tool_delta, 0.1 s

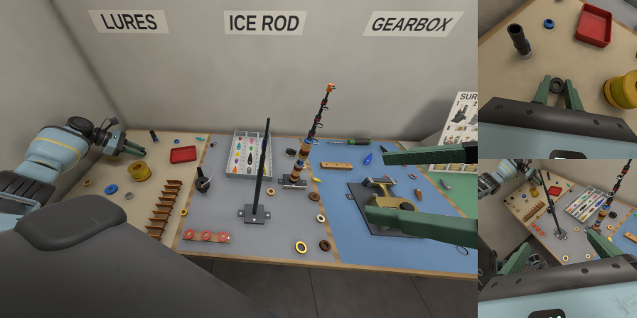R 198 175 125, -59 63 50, 65 0 76, 110. L -434 486 519, 66 72 22, 31 1 -95, 27. Base. Head 26 46. Camera 506, 0 72 70, 100 0 0

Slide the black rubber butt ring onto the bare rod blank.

L508501492500500500498 B500500500
